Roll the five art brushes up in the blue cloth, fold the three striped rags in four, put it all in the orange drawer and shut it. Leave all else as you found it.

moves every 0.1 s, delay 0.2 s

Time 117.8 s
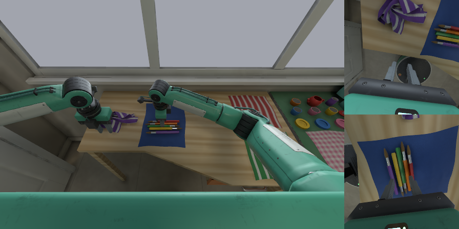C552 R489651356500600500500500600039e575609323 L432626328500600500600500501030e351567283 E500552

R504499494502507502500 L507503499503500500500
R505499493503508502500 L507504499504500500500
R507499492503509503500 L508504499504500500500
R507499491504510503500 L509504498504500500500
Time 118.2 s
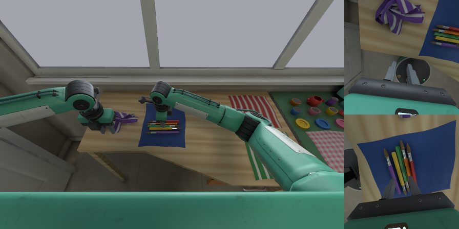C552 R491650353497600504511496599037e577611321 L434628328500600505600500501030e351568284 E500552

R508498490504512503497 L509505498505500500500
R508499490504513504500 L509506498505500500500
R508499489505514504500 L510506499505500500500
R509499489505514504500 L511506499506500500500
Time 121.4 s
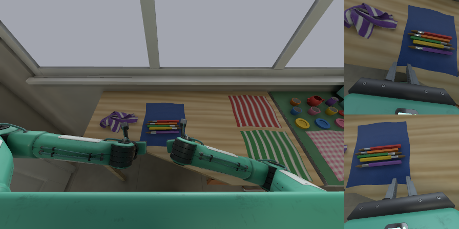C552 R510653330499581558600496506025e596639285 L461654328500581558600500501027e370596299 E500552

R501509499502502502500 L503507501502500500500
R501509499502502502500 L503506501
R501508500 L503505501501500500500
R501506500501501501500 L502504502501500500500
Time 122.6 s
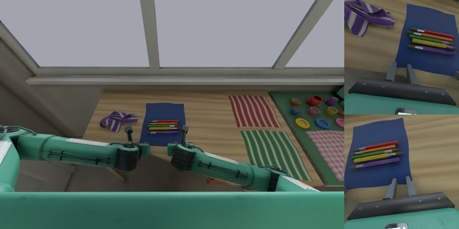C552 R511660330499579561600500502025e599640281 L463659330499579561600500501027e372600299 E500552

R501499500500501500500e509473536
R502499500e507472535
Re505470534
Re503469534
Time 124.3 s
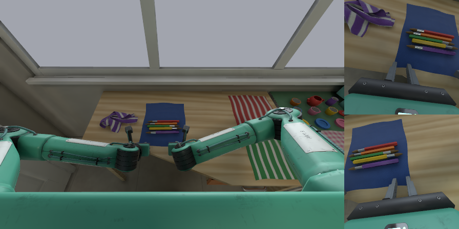C552 R511660330499579561600500501025e599602321 L463660330499579561600500501027e372600299 E500552

R502504500 L502503501
R502504500 L502503502
R503503500 L502503501
R502503500 L501503501
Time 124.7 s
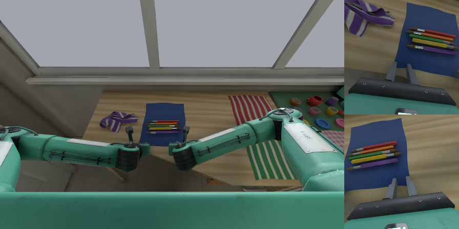C552 R511661330499579561600500502025e600602320 L463661330499579561600500501027e373600299 E500552

hold
R501501499
R501500499501501500500
hold
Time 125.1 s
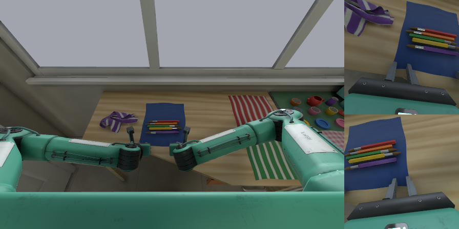C552 R512662330499579561600500502025e600602320 L463662331499579561600500501027e373601299 E500552

R500499499500500500500
hold
hold
hold
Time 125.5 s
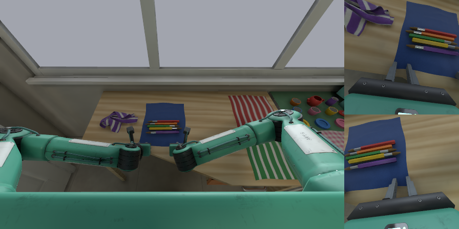C552 R512662330499579562600500501025e600603320 L463662331499579561600500501027e373601299 E500552

R501500499 L501501500
R501501499 L501502500
R500502499 L500502499
R500503499 L500502499500500500497
L500503499500500500496
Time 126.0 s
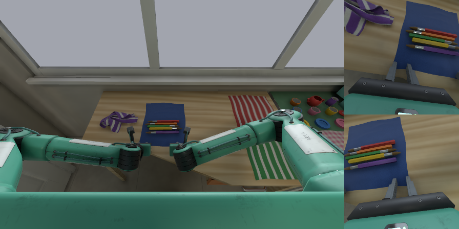C552 R512662330499579562600500501026e600603319 L463663331499579561600500501028e373601299 E500552

hold
R501502500 L501502499499500500503
hold
hold
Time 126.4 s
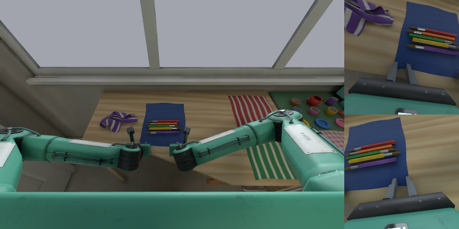C552 R512663330499578562600500501025e600603320 L463663332499579562600500501026e373601299 E500552

hold
hold
R500502499500500499496 L500503499500500500495
R499502499 L501502499
R498502499499500500492 L503502499499500499495
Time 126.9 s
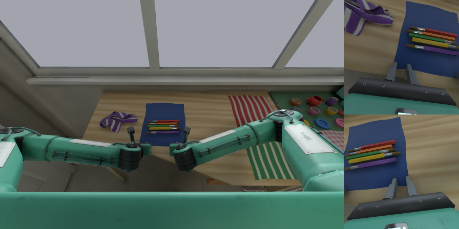C552 R512662330499578562600500501025e600603320 L463663332499579562600500501022e373601299 E500552

R498502500499500500500 L504502499499500499500
R498502500500500500496 L503502499499500500495
R498501499 L503502499
R498502499500500500497 L503502499500500500496
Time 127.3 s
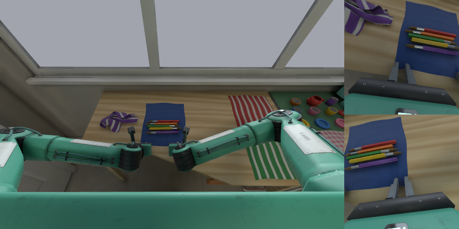C552 R511662331499578562600500501012e599603320 L464663332499579561600500501013e374602300 E500552

R497502499 L503502499
R497501499499500500497 L503502499500500499497
R497502499 L503502499
R498501500500500500495 L503502499499500500500
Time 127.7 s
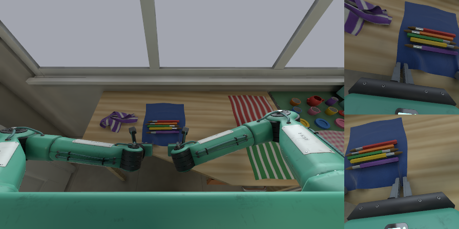C552 R510663330499578562600500501003e598604320 L465663332499578562600500501003e375603300 E500552

R498502499 L504502499
R498502499
hold
hold
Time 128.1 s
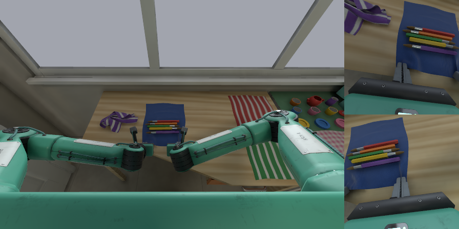C552 R509663330500578562600500501002e597604320 L466663332499579562600500501003e376603301 E500552

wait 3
R500500500 L501501499
R500498500 L501499499
R500496500 L501497500
R500494500499500500500 L501494500
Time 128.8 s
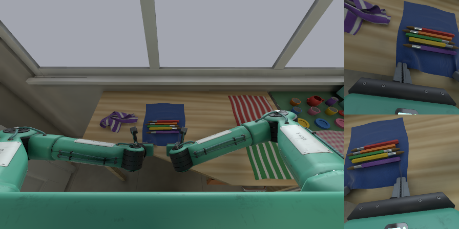C552 R509662330499578562600500501002e597604320 L466663331499579562600500501002e376603301 E500552

R500492501498500500500 L501491501498500500500
R500490503496500500500 L500489503496500500500
R501488506493500500500 L499488506493500500500
R501486507490500500500 L499487507491500500500
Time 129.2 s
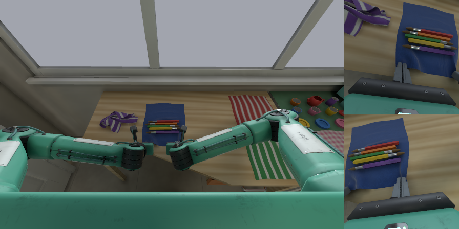C552 R509660331499580560600500501002e598603321 L467660332499580560600500501002e376601301 E500552

R502486507488500500500e507484505 L500487507489500500500
R501488507489500500500e506484506 L500487506489501500500
R501490506491500500500 L500490505491501500500
R501493503494500500500 L500493503494500500500
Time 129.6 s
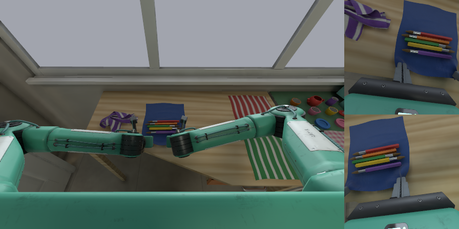C552 R509655334499588548600500501002e600597323 L466655335499588548600500501002e375596304 E500552

R501496501497500500500 L500496501
hold
L500499499
hold
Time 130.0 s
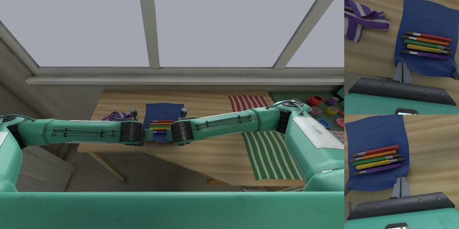C552 R509652335499591541600500501002e601595323 L466653336500591542600500501002e375594305 E500552

hold
hold
R501498502498500500500 L500499502498500500500
R501497505495500500500 L499498505495500500500e500492504
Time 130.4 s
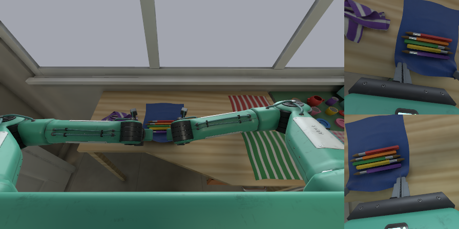C552 R509652335499591541600500501002e601595323 L466653336500591542600500501002e375594305 E500552

R501496508493500500500 L498497508493500500500
R501496510491500500500 L498495510492500500500
R501495512490500500500 L498495511490500500500
R501495513490500500500 L499495512489500500500
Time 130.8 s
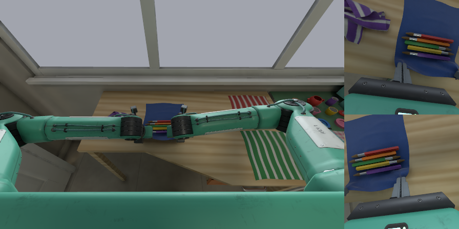C552 R510652338500594535600500502002e602593324 L465652339500594535600500501002e374590306 E500552

R501496513490500500500 L499496513489500500500
R500497513490500500500 L500497513490500500500
R500499513490500500500 L500498512491500500500
R500500512491500500500 L501500512491500500500
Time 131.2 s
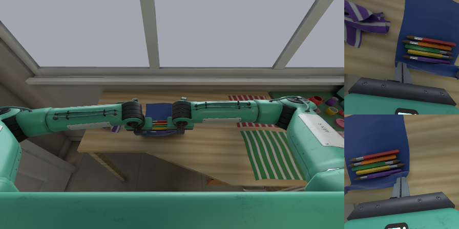C552 R510650344500598518600500502002e602591325 L465651345500598518600500501002e376588309 E500552

R500501512491500500500 L500501512491500500500
R500501512491501500500 L500502512491500500500
R501502513491501500500 L500502513491500500500
R501502513491500500500 L501502513491500500500
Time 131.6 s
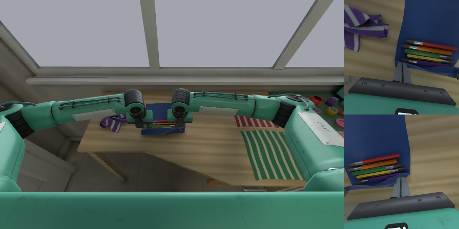C552 R510651350500600505600500501002e599590326 L465651350500600505600500501002e379587312 E500552

R500502513492500500500e490497505 L500502513492500500500e512497510
R500502513492500500500 L500502513492501500500
R500502513491500500500 L500502514492500500500
R500502514491500500500 L501503514491500500500
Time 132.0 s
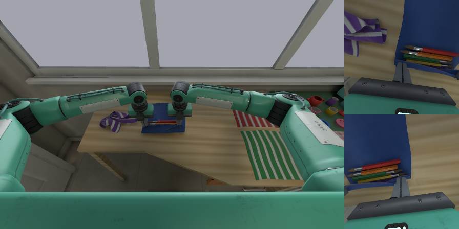C552 R510652355501600493600500501002e596589327 L464652355501600494600500501002e384586315 E500552

R501502516491500500500 L500503516490500500500
R501502517491500500500 L500503516490500500500
R500502515491500500500 L500503515491500500500
R500502513492500500500 L501502513492500501500
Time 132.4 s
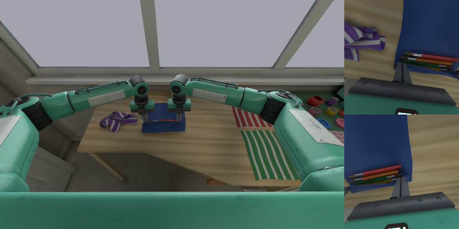C553 R510653361500598480600500502002e590590329 L464654362501598480600499501002e390587319 E500552

R500502510494500500500 L501501511495500501500
R500501506496500500500 L500501507497500500500
R501500502 L500500502
hold
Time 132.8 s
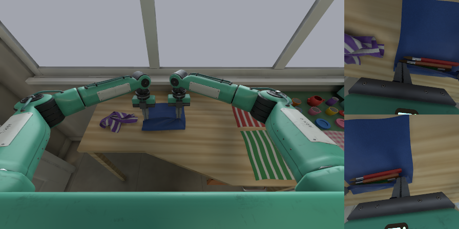C553 R509655367501595469600500502002e584590330 L465655367500595470600500501002e396588322 E500552

hold
R500499499
R500499500 L500499500499500500500
R500500502499500500500 L500500502498500500500
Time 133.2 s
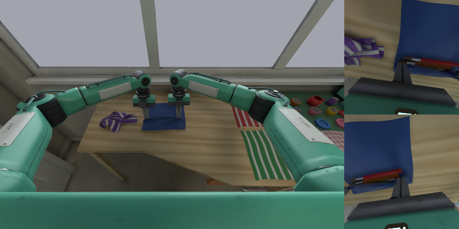C553 R509655367501595468600500502002e583590330 L465655367501595469600499501002e396588322 E500552

R501501504497500500500 L500501505497500500500
R501502507496500500500 L501503508496500501500
R501503509495501500500 L501504510495500501500
R501504511495501500500 L501504511495500500500
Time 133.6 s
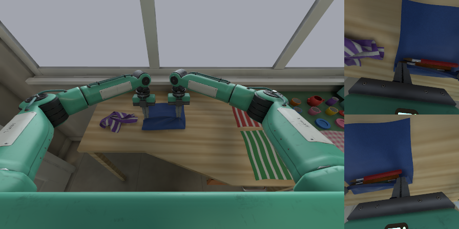C553 R510656369501594466600500502002e581591331 L464656369501594466600499501002e400588324 E500552

R501504511494500500500 L501504512494500500500
R501504512494500500500 L501505512494500500500
R501504512494500500500 L501505512494500500500
R501503511495500500500 L500504511495500500500
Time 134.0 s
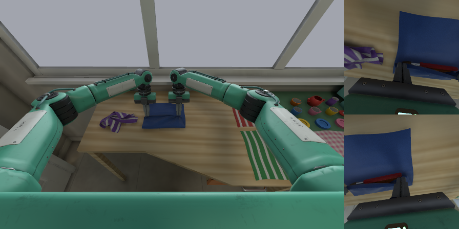C553 R510658373500591458600500501002e572591332 L465658374501591458600500501002e408589327 E500552

R501502509496500499500 L501503509495500500500
R501501505497500499500 L501501506
R501501502498500500500 L501501503498500500500
R501500500 L500500501
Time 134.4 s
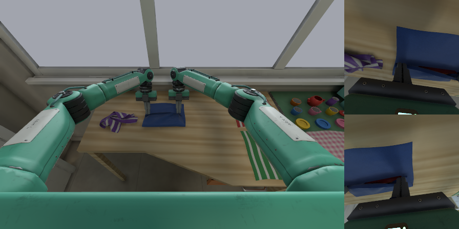C553 R510659378501587451600500501002e563590332 L465660379501587451600499501002e417590329 E500552

hold
hold
R501500499 L500500499
R501502499 L500501499
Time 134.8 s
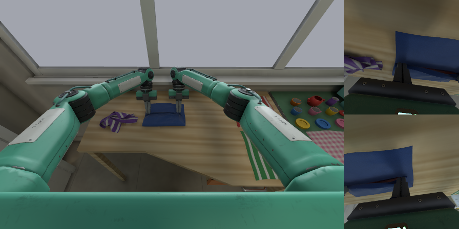C553 R510660379501586450600500501002e562590332 L465660380501586450600499501002e418590329 E500552

R501503499 L501502499
R501503498 L501503499
R501502498 L500503498
R501501498500500500510 L500502498500500500508
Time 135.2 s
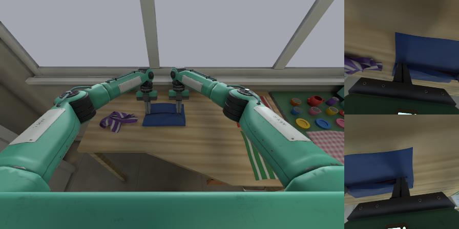C553 R510661379501586450600500501002e561591332 L465661380501586450600499501002e419591329 E500552

R501500499500500500508
R502499499500500500505 L499499499500500500508
R503499499
R503499498500500500509 L499499499500500501508
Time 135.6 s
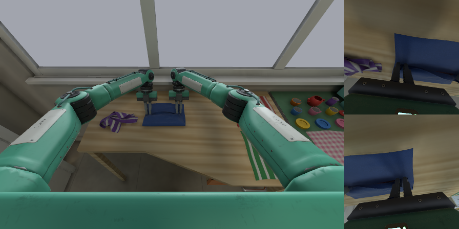C553 R510662379501586449600500501017e561591332 L465662380501586450600499501018e419591329 E500552

R502499498 L499499499
hold
R501498499
hold
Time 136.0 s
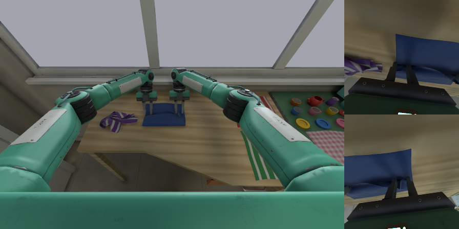C553 R511662379501586449600500501026e561591332 L464662380500586449600500501026e419591329 E500552

hold
R501499498
hold
L500498498
R501496499501500500500 L500496499501500500500
